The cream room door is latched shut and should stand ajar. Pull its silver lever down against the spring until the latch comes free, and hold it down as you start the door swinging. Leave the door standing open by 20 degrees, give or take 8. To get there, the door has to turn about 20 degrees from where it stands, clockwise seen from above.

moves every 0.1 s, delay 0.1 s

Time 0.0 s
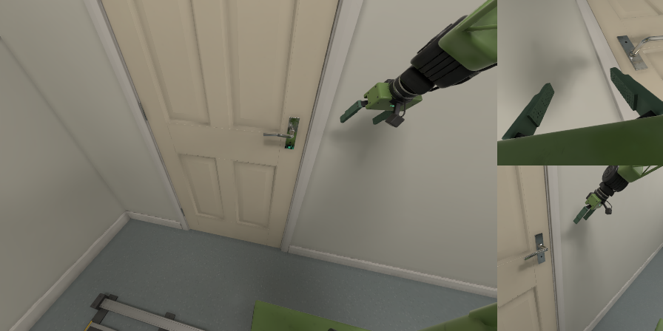C537 R590556384493578563400494497104e550466246

hold
B500498502
B500494508
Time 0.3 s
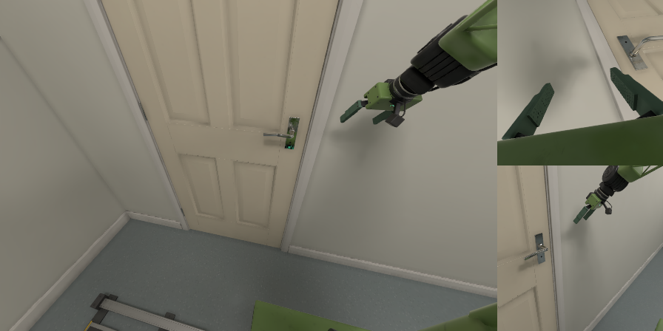C537 R590556384493578563400494497104e550466246

B500488515
B500481523
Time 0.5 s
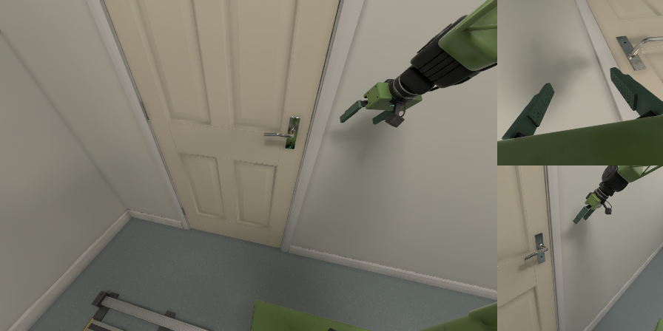C537 R590556384493578562400494497104e550466246

B499474530
B498467537
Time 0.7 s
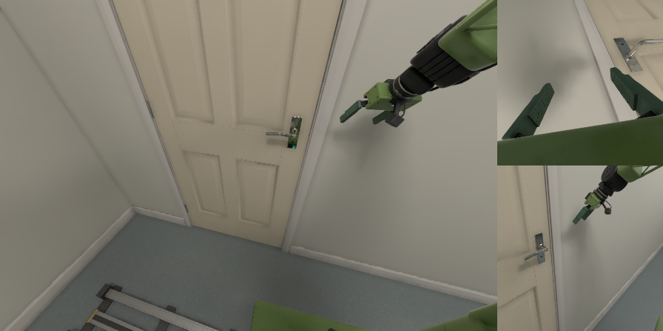C537 R590556384494578562400494497104e550466246

B497462544
B496456550
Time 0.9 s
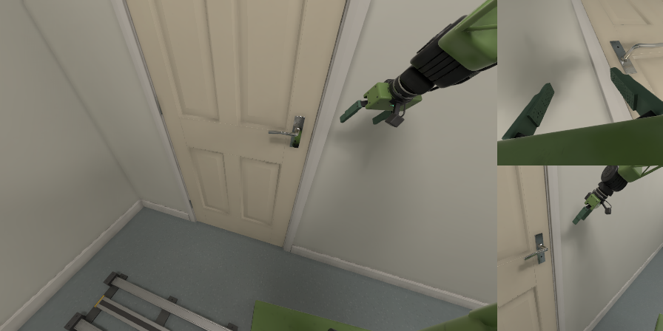C537 R590556384494578562400494497104e548466246

B494451556
B490446561
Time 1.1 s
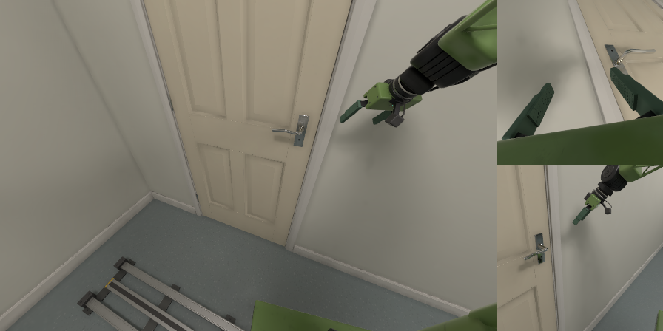C537 R590556384494578562400494497104e550466246

B486442565
B483438568
